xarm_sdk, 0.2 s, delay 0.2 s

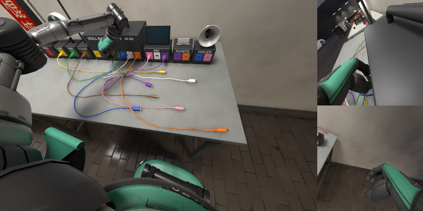R 394 -386 360, 1 1 -100, 96 -27 0, 24, tips 15 27 124, 24 66 125, 6 66 125, -10 40 66, -21 39 59. L 579 489 53, 9 7 -99, 35 -94 -4, 6, tips 14 -35 124, 24 -56 126, 6 -56 125, -10 -43 56, -22 -42 51. Base. Head 21 46. Camera 163 29 387, 48 25 -84, 35 -93 -8
right.set_servo_cartesian([394.4, -385.6, 359.9, 179.8, -0.7, 74.4])
right.set_gripper_position(210)
right.move_thumb(15.2, 27.2, 124.3)
right.move_index(23.7, 65.5, 124.9)
right.move_middle(6.3, 66.3, 125.1)
right.move_ring(-9.8, 40.2, 66.0)
right.move_little(-21.3, 39.2, 59.4)
left.set_servo_cartesian([578.8, 488.7, 53.2, -178.0, -6.4, 20.1])
left.set_gripper_position(57)
left.move_thumb(14.1, -34.8, 124.3)
left.move_index(24.0, -56.5, 125.8)
left.move_middle(5.7, -56.0, 124.6)
left.move_ring(-10.0, -43.1, 55.5)
left.move_little(-21.9, -41.7, 51.0)
base.move(0.0, 0.0, 0.0)
head.move(21.2, 45.9)

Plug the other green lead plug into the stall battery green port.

right.set_servo_cartesian([394.2, -385.6, 359.4, 179.9, -0.7, 74.4])
right.set_gripper_position(211)
right.move_thumb(15.2, 26.8, 124.0)
right.move_index(23.8, 65.9, 124.7)
right.move_middle(6.3, 67.0, 124.8)
right.move_ring(-9.8, 39.9, 65.6)
right.move_little(-21.0, 39.1, 59.3)
left.set_servo_cartesian([590.8, 490.8, 55.4, -177.9, -6.7, 20.1])
left.set_gripper_position(0)
left.move_thumb(16.3, -54.0, 117.4)
left.move_index(21.7, -45.9, 121.7)
left.move_middle(5.4, -49.2, 121.4)
left.move_ring(-10.1, -43.4, 55.3)
left.move_little(-21.4, -41.5, 51.3)
base.move(0.0, 0.2, 0.0)
